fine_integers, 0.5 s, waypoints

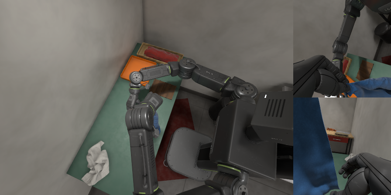R 524 -2 974, -50 31 -81, 30 94 17, 37, tips 13 14 105, 17 64 105, 3 64 105, -10 65 102, -23 66 92. L 444 5 1192, 26 -16 -95, 38 93 -5, 0, tips 13 -32 106, 17 -43 106, 7 -41 106, -11 -38 102, -23 -40 92. Base. Camera 383 213 1783, 15 -36 -92, -93 -36 -1
52440,-198,97420,-3198,-25244,-3443,3714,1306,1404,10466,1723,6374,10540,316,6381,10538,-1026,6461,10239,-2295,6605,9165,44357,533,119177,5341,27925,-1541,0,1272,-3240,10570,1685,-4319,10560,671,-4142,10646,-1055,-3768,10236,-2281,-3969,9166,0,0,0

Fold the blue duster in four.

51024,147,95652,-3173,-25221,-3456,3781,1316,1267,10451,1803,6461,10536,261,6399,10547,-1030,6477,10242,-2321,6548,9223,44357,563,119181,5231,27943,-1550,33,1531,-5903,9403,1636,-3019,9984,397,-3259,10122,-1055,-3762,10236,-2273,-3966,9166,43,-103,11
